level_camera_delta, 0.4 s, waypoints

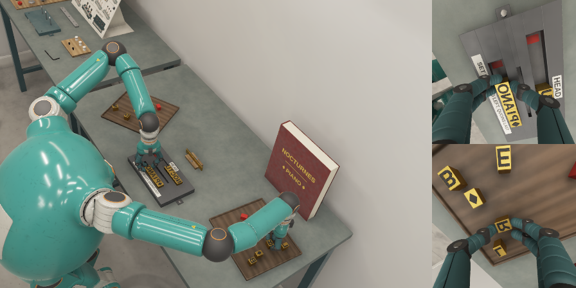R 366 1305 818, 0 100 0, -8 0 100, 23, tips 0 -21 146, 12 19 147, -12 20 146. L -105 1296 1119, 0 100 0, 96 0 26, 16, tips 0 18 145, 12 -11 145, -12 -19 147. Base. Camera 1336, 9 71 70, 99 -12 0

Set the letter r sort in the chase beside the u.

R500500500500500500481t500508497i500493498m500494499 L500500500500500500510t500504500i500495500m500494500 B500500500
